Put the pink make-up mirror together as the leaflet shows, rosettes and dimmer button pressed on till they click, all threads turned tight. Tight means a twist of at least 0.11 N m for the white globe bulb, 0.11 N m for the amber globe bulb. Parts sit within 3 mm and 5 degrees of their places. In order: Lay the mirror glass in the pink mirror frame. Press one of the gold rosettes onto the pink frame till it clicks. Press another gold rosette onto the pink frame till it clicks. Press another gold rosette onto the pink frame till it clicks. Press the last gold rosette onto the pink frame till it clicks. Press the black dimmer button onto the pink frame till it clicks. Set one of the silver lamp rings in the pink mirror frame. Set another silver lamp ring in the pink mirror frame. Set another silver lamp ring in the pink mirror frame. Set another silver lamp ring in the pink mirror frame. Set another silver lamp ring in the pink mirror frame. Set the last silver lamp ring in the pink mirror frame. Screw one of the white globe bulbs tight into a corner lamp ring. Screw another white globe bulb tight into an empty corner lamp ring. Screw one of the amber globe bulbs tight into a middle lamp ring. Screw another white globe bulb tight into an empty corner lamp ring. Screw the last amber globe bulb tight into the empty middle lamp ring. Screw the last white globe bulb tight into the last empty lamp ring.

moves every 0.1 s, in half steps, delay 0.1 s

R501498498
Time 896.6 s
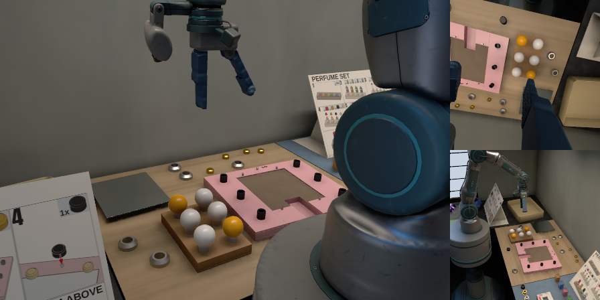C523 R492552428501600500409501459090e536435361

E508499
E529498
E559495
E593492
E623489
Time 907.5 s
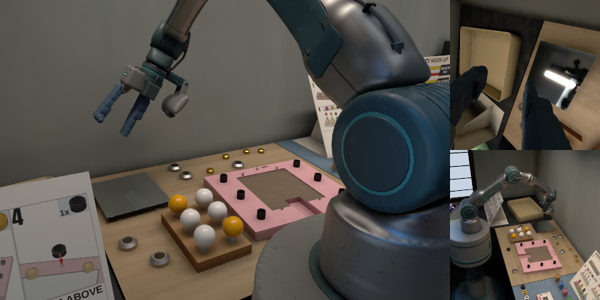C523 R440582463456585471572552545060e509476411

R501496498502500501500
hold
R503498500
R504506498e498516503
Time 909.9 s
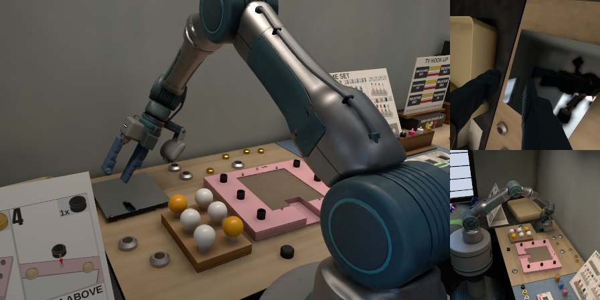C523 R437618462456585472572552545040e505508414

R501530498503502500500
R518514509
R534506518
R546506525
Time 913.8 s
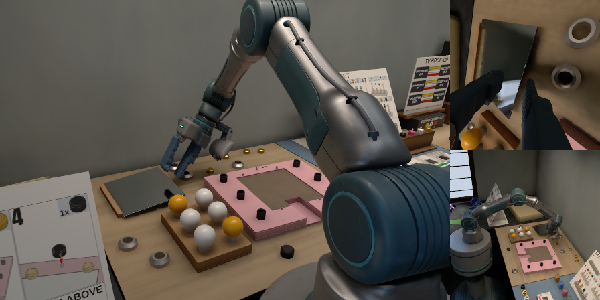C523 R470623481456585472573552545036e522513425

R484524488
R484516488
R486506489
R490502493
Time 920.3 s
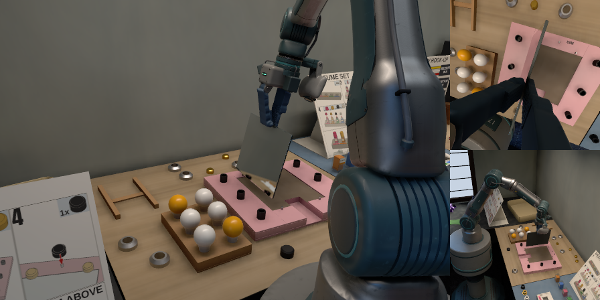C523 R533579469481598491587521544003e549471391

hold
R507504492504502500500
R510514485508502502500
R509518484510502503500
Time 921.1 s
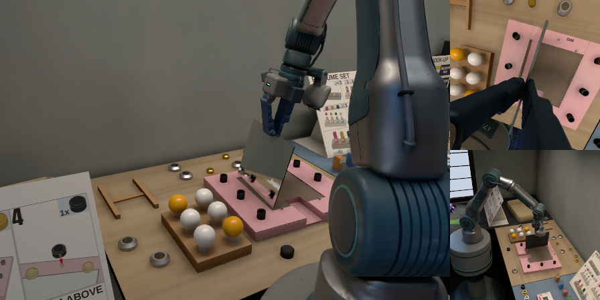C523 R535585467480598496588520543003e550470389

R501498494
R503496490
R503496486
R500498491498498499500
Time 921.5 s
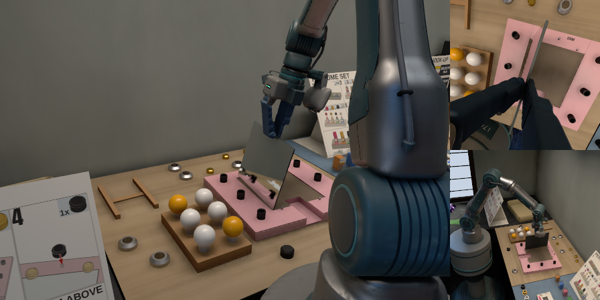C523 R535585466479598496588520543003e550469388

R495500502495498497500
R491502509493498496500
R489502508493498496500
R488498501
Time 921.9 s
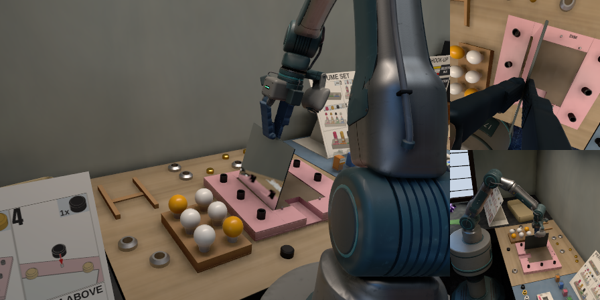C523 R534586467482598492588520544003e549471392

R487496495
hold
hold
hold
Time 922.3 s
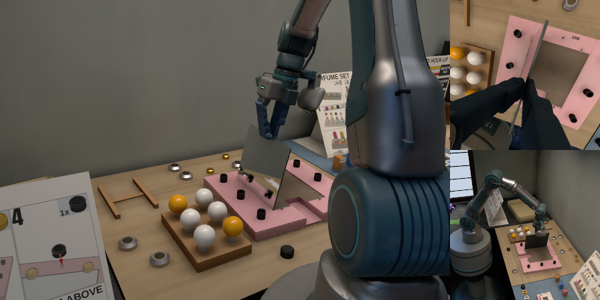C523 R533586467483598491588519544003e548471392

R496498498500500500514
hold
hold
R499498497
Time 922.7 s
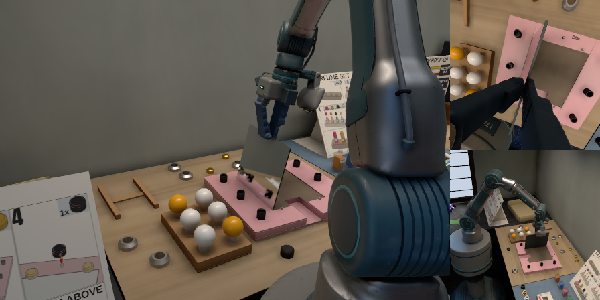C523 R532586467483598491588519544019e548471392

R501498498
R509498500499500502500
R515500506
R526504512499500502500
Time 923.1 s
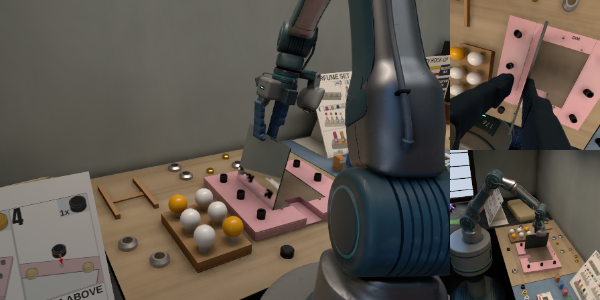C523 R533586467482598491588520544020e549472393

R533508516
R541514518
R546520521502500501505
R548528522
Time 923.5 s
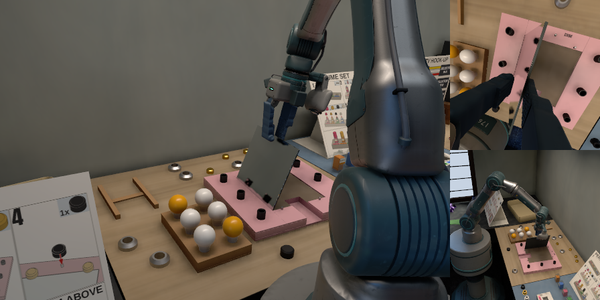C523 R541589471481598490588521544020e552475397

R549534523501500498512
R546540523
R543544521501500498509
R540548518
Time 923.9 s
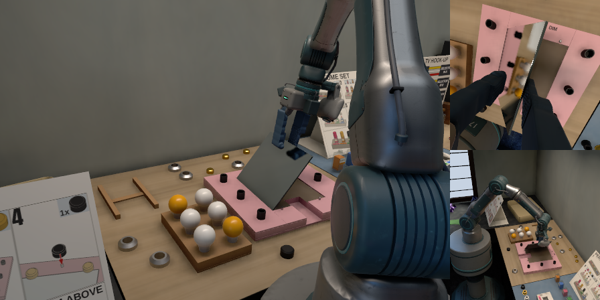C523 R551597476481598491587521544036e557480404

R535550515500500500511
R529552514
R525552512501500498511
R518550508503500499500
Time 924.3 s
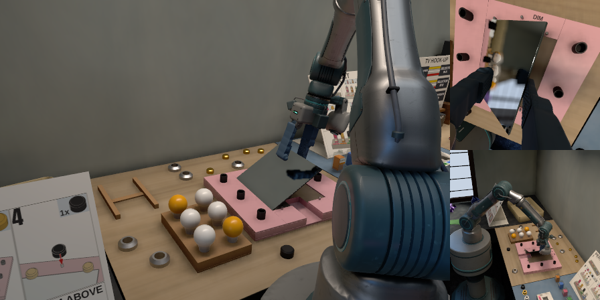C523 R558608480481598490587521544056e560487411

R515544506503500499509
R510538503
R506532501
R502524501
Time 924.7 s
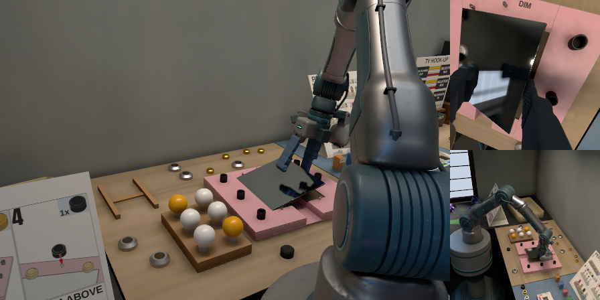C523 R561617481482598491587521544071e562492415

R500518500
R503508499
R503500499
R504496500
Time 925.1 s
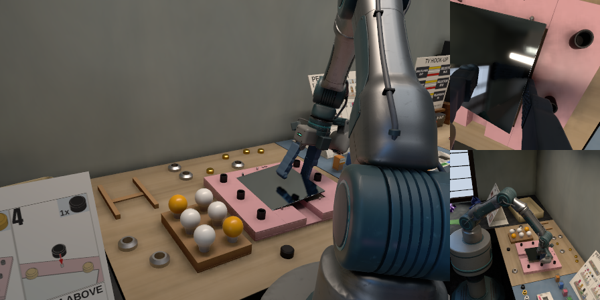C523 R562621482482598491587520544071e563494417

R504496500
R504496500
R504496500
R504496502
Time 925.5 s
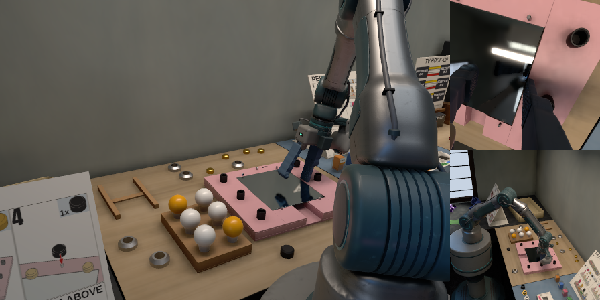C523 R563621482482598491587520544071e563494417

R504498500
R504498500
R506498501
hold
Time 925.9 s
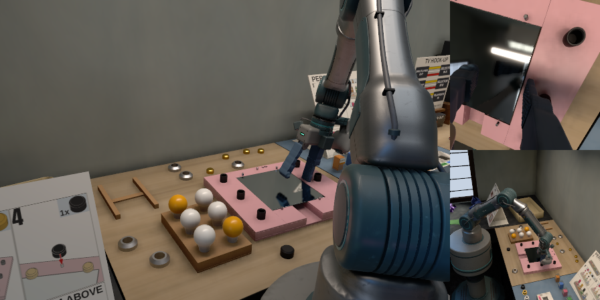C523 R564621483482598491587520544071e564495417

hold
R499496497
hold
R496494498500500500466
R479484505501494498500
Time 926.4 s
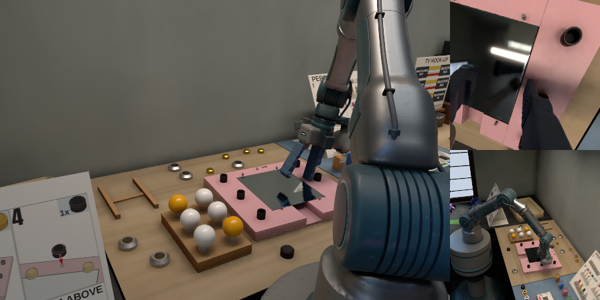C523 R564621483482598491587521544071e564495417

R458474514503490495500
R427476523508482491500
R407486531510476487500
R394492537511472486500
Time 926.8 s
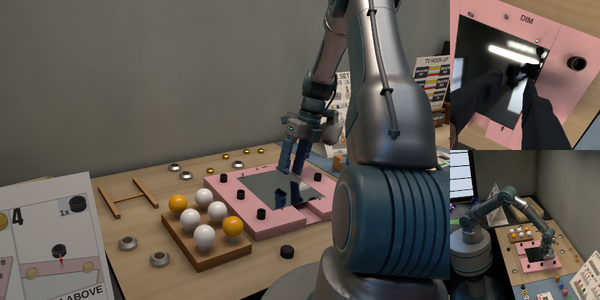C523 R549617489490599494581512557037e555493417

R393494538512474486500
R394494537513474487500
R393492538513474487500
R392492539514472488500
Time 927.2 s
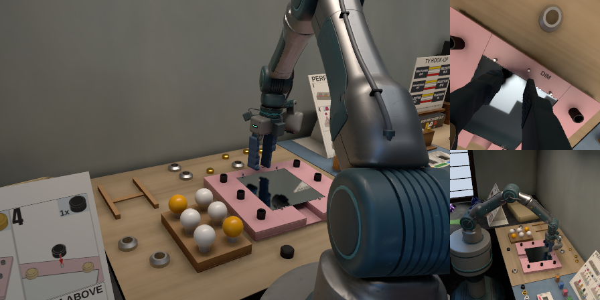C523 R527616498500600501570499572037e540496419

R391492539514472489500
R392494537515474489500
R393492538515474490500
R402494533515476491500
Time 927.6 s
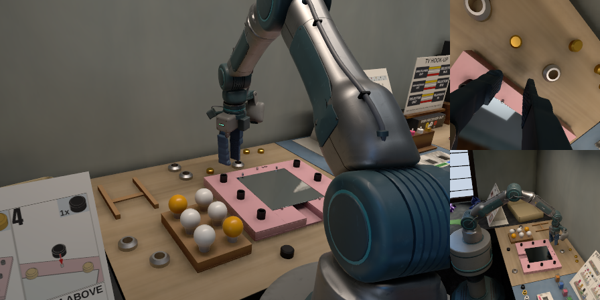C523 R508615505507599510556488582037e526502419

R416500531514478492500
R449514517509486496500
R478524506
R498518501
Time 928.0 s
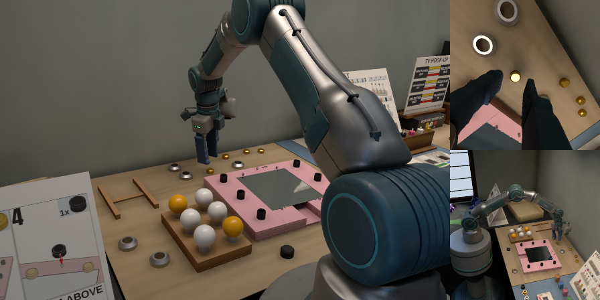C523 R496619509509598517547481586037e519507420

R502506499
hold
hold
R515496482500516500500
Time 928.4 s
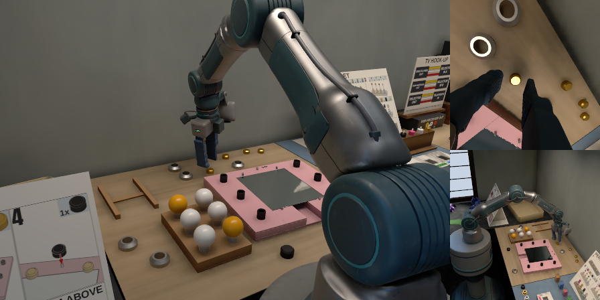C523 R496619509509598517547481586037e519507421

R526496469500530500500
R529494467500532500500
R523496473500524500500
R513500484
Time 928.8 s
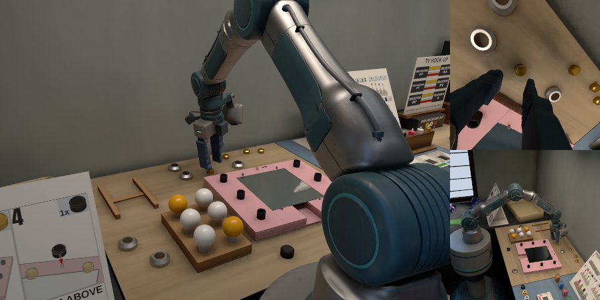C523 R501619504512598515563481576037e521503418

R505500493499504499500
hold
hold
hold
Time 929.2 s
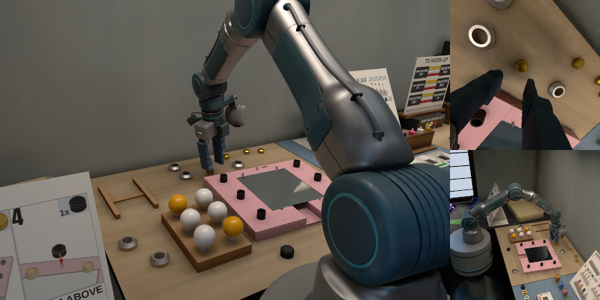C523 R501619503513598514564481575037e521503419

R491496511
R483494526
R480496529
R486496521
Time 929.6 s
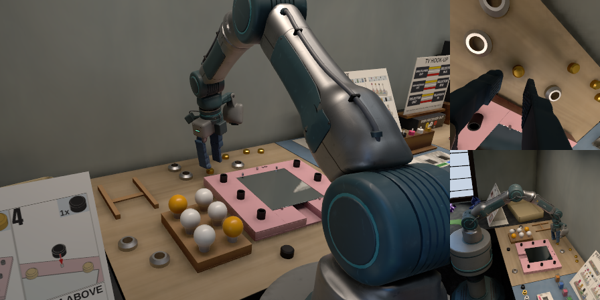C523 R499619507513598514564481575037e519507421

R492496510501498501500
R499500501
R501500499
hold
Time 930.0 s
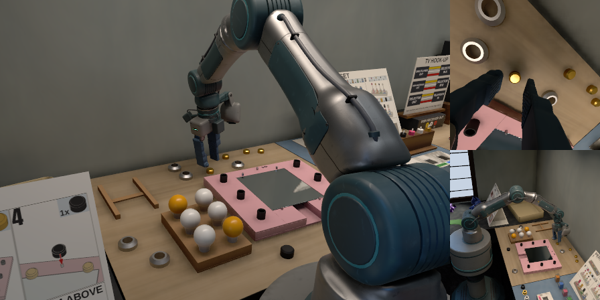C523 R498619509512598514563481575037e519508421

hold
R501522499
R501544499
R501552499
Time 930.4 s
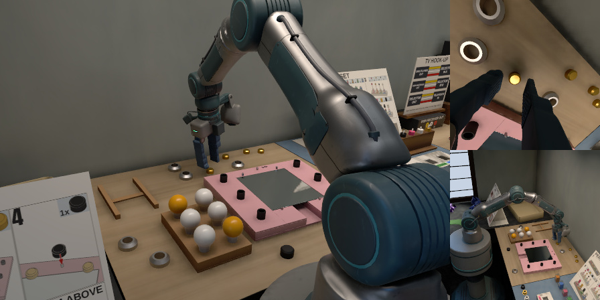C523 R498625509512598514563481575037e519511423

R500536500
R501518499
R501510499500502500491
hold
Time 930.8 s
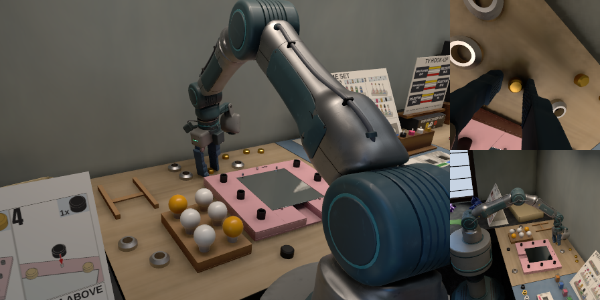C523 R498628509511598514563482575037e518514424

R501510499501500499500
hold
R503504500503500497472
hold
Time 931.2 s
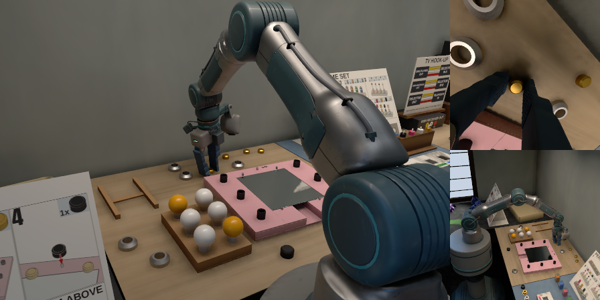C523 R498629509512598514564482575023e518514424

R501502499
hold
hold
hold
R509478492500498500500
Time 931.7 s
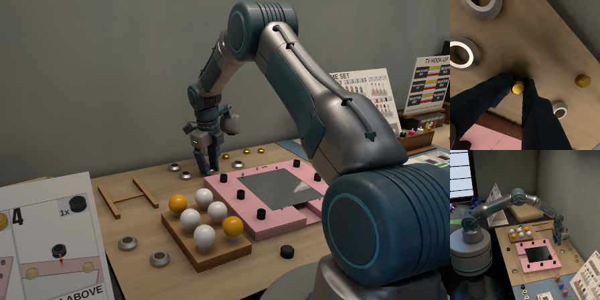C523 R498629509513598515563481575022e518514424

R521456484500494500500
R543440467501488501500
R564446449500482500500
R577450439500478500500
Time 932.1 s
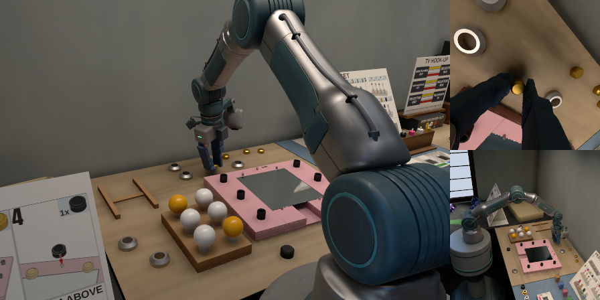C523 R503621505511598516559480579022e523501418

R576454441500478500500
R566464448499480498500
R554480458499484498500
R531502474499490498500
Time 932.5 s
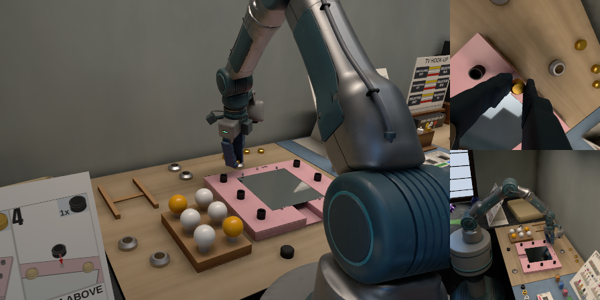C523 R519613493509598518545480587022e532488410

R513518490
R501518497
hold
hold
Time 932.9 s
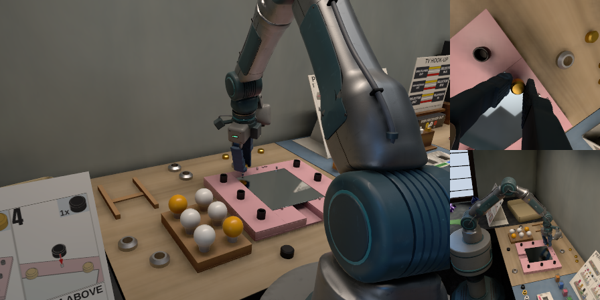C523 R521616492509598518544480588022e532489411

hold
R499504498
R498510496
R498514496
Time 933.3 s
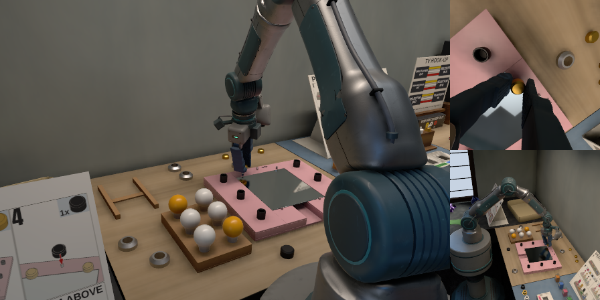C523 R521617492509598518544480588022e532489411

R500516496
R501516497
R499516498
R499518498
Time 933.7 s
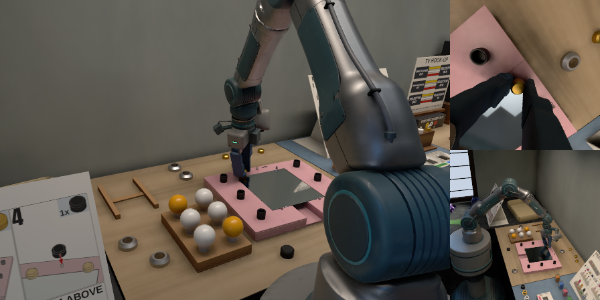C523 R520620491509598518544480588022e532491413

R499522498
R501520497
hold
hold
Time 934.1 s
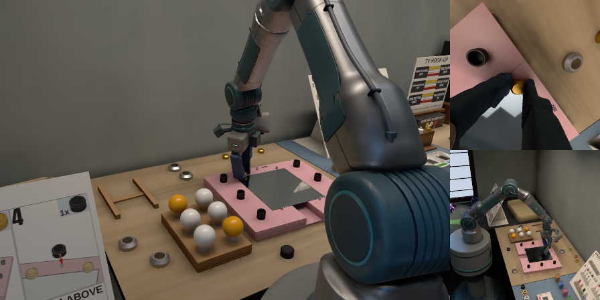C523 R520621492508598518544480588022e531492413

R499506498
R499494498
R499490498
hold
hold
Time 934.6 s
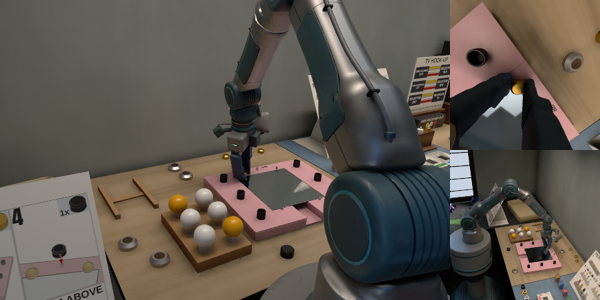C523 R520621492509598518544480588022e531491413

R500490500500500500512
hold
hold
hold
R501498497
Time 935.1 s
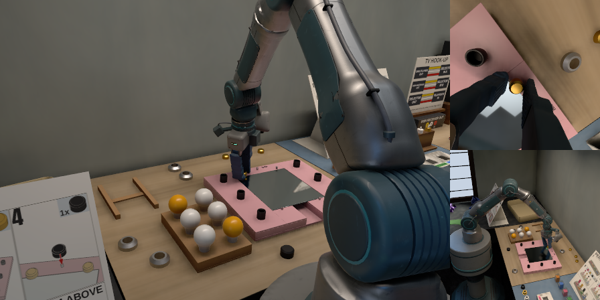C523 R521620492509598518544480588034e532491413

hold
hold
hold
R499468498
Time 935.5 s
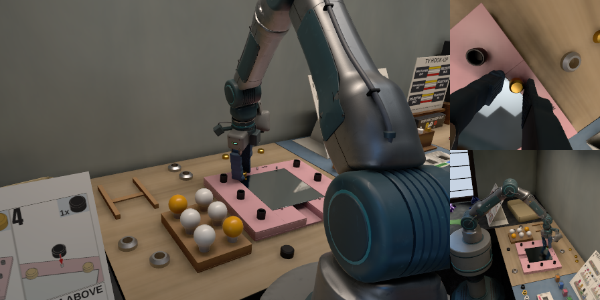C523 R521620492509598517544480588034e532491413

R495442498502494499503
R479440500502478499500
R462464502499460498500
R449484508499446498500
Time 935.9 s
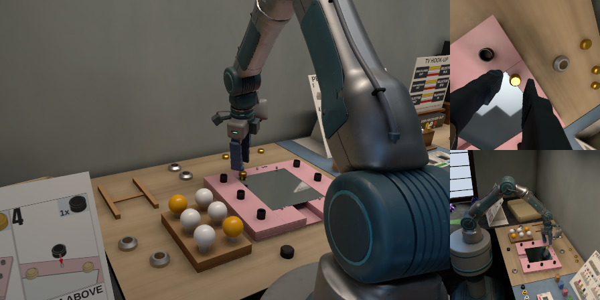C523 R517611492507598519530480593037e531487409

R443494508501438497500
R442498507501436498500
R440498506500436498500
R440496509500434498500
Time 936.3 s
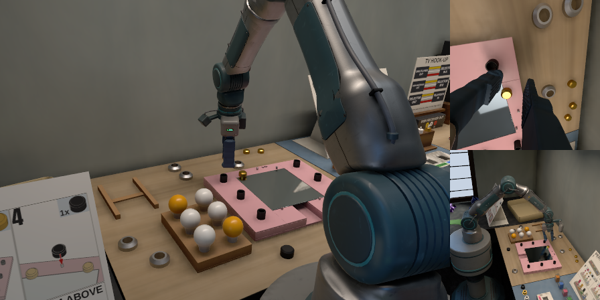C523 R505611494500598520487480597037e528488409

R439496506502434498500
R440496505502434498500
R441498505501436498500
R441498507501434498500
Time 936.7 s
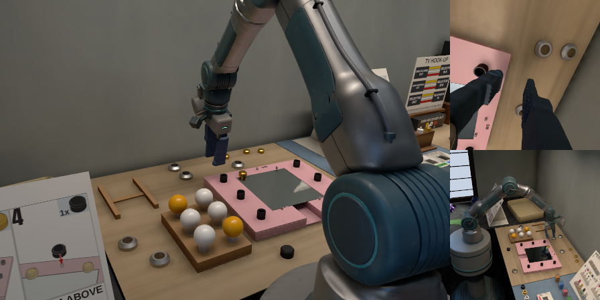C523 R491611497492598519440481577037e524491410

R439498507503434499500
R441496506503434500500
R442496506503436500500
R441498505503436500500
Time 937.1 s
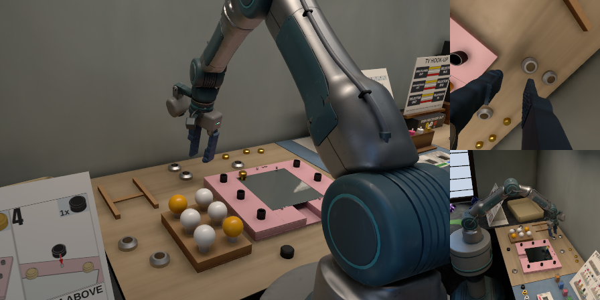C523 R480611498487598515414481547037e520496413

R440498506503434501500
R441496505504434500500
R445498505504436499500
R454512503502448500500
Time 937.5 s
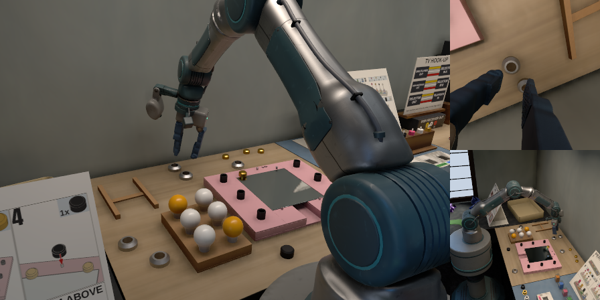C523 R467611500481598509402482498037e515502416

R468528503502462500500
R484536502502480502500
R494534500
R502520498
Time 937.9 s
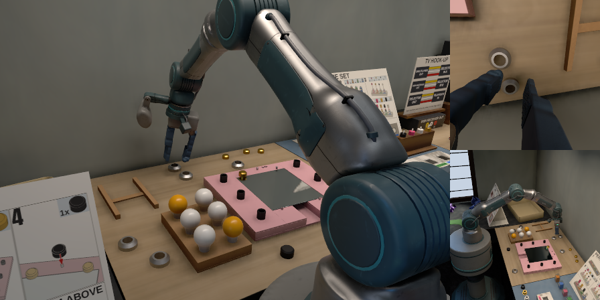C523 R464617500480598507403481485037e513509419

hold
R502496498
hold
B500499500
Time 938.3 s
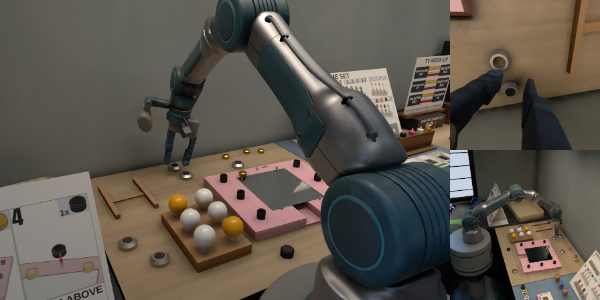C523 R464619500480598507403481485037e513509419

B501493500
B502481500
B503467500
B504454500
